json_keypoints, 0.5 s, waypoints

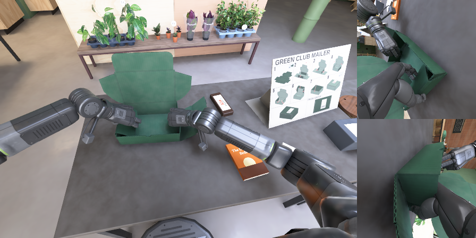R 557 -95 31, 77 -11 -63, 10 99 -5, 0, tips 16 37 124, 20 49 125, 5 49 125, -10 43 55, -22 42 51. L 537 129 62, 50 17 -85, 12 96 27, 53, tips 18 -16 125, 21 -87 125, 5 -81 124, -10 -42 57, -22 -41 52. Base. Head -10 48. Camera 85 -15 596, 63 -12 -77, -17 -98 1
{"right": {"points": [464.7, -81.3, 107.4, 555.6, -104.6, 32.0, 557.6, -84.7, 30.9], "thumb": [15.5, 37.0, 124.2], "index": [20.2, 49.1, 124.9], "middle": [4.7, 49.0, 124.9], "ring": [-9.9, 42.9, 55.2], "little": [-22.0, 41.7, 50.7]}, "left": {"points": [476.8, 108.4, 163.9, 541.8, 163.9, 72.1, 532.9, 94.4, 52.6], "thumb": [17.7, -16.1, 124.6], "index": [21.4, -87.2, 124.7], "middle": [5.0, -80.5, 124.0], "ring": [-9.8, -42.3, 56.7], "little": [-22.1, -41.4, 51.6]}, "base": [0.0, 0.0, 0.000], "head": [-0.175, 0.838]}

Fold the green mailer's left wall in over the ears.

{"right": {"points": [461.9, -82.7, 91.3, 555.7, -107.1, 19.8, 557.8, -87.3, 18.6], "thumb": [19.1, 66.7, 110.4], "index": [19.4, 34.6, 118.1], "middle": [5.1, 36.4, 117.1], "ring": [-10.0, 43.0, 55.3], "little": [-21.4, 41.2, 51.0]}, "left": {"points": [489.7, 124.0, 158.0, 542.6, 166.6, 55.2, 536.7, 112.2, 44.7], "thumb": [17.6, -45.5, 117.0], "index": [22.8, -68.2, 124.2], "middle": [6.3, -66.7, 121.7], "ring": [-9.9, -42.6, 57.1], "little": [-21.9, -41.5, 51.5]}, "base": [-0.1, 0.0, 0.000]}
